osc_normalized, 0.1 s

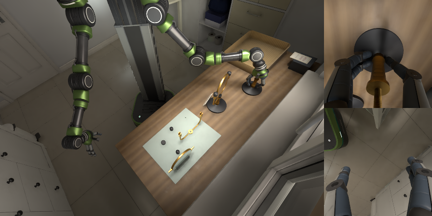R 646 -212 -9, 0 0 -100, 100 0 0, 126, tips 0 -75 146, 12 74 147, -12 74 147. L 165 844 42, 0 -2 -100, 60 80 -2, 30, tips 0 25 146, 12 -22 147, -12 -23 147. Base. Camera 948 405 946, -53 -17 -83, -11 98 -13

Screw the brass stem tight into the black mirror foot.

[0.000, 0.000, 0.000, 0.000, 0.000, 0.000, -1.00, 0.000, 0.000, 0.000, 0.000, 0.000, 0.000, 0.000, 0.000, 0.000, 0.000, 0.001, 0.003, 0.000, -0.002, 0.073, 0.65, 0.000, 0.000, 0.000, 0.000, 0.000, 0.000, 0.000, 0.006, 0.000, 0.000, 0.000, 0.000]
